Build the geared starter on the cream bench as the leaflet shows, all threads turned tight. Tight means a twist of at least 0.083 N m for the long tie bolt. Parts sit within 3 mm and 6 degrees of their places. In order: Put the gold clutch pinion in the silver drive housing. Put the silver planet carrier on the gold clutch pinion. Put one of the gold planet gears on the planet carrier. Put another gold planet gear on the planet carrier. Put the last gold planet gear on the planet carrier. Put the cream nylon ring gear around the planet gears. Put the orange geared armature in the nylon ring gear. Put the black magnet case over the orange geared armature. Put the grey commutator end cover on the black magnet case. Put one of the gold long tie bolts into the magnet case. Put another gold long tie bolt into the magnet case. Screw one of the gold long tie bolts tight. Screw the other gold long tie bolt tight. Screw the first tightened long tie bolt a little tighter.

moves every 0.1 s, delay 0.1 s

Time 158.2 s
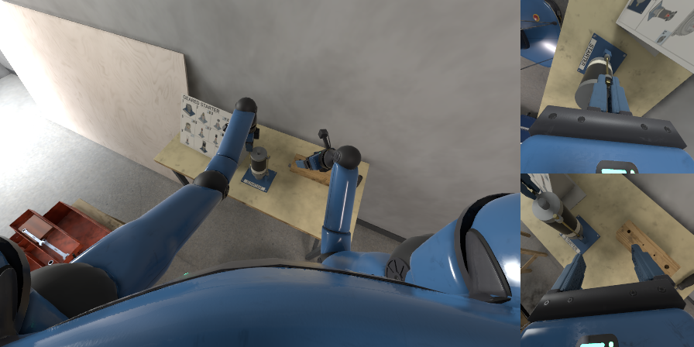C559 R546660360474580554588498547080e552652259 L486674384501600500531500595010e463619307

L499499498500555500510
L499499498500555501507
L499499498500551501500
L499499498500533500500
hold
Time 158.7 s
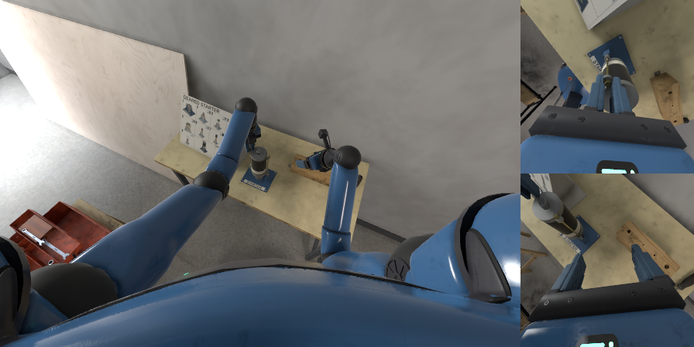C559 R546660360474580554588498547080e552652259 L486673384500600500594500535017e463620307

hold
hold
hold
hold
hold
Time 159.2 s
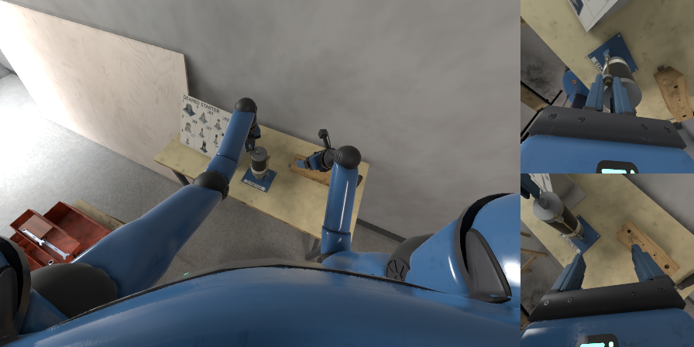C559 R546660360474580554588498547080e552652259 L486673384500600500594500534017e463620307

hold
L500499500500477500500
L500500500500454500500
L500500500500447500500
L500500499499446500500
L500499499500445500500
